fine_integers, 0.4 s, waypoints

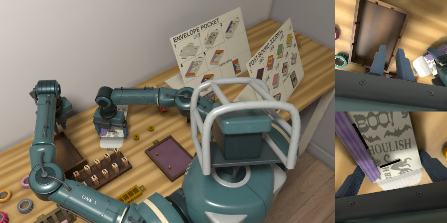R 567 74 14, 1 0 -100, -74 -67 -1, 101. L 605 255 143, 14 2 -99, 10 -99 0, 20. Base. Camera -224 403 1010, 54 -42 -72, -62 -79 0
56684,7435,1433,-28672,12738,-103,10117,60451,25460,14339,-31194,-1566,-2173,1981,0,0,0

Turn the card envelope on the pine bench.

56175,6860,1431,-24788,19133,-131,10100,60453,25469,14327,-31196,-1568,-2168,1981,-2,2,0
